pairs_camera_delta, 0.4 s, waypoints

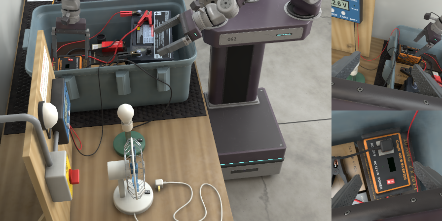R -376 -223 1887, -11 84 53, -98 -2 -18, 110. L -21 -242 1657, -88 40 26, -13 -72 68, 110. Camera 2036, -2 -69 -72

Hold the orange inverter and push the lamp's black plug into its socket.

R: position x=+17 y=-45 z=-27 rotation rx=+0.3 ry=+0.2 rz=-0.5 | L: position x=+0 y=+0 z=+0 rotation rx=-0.4 ry=+0.5 rz=+0.3
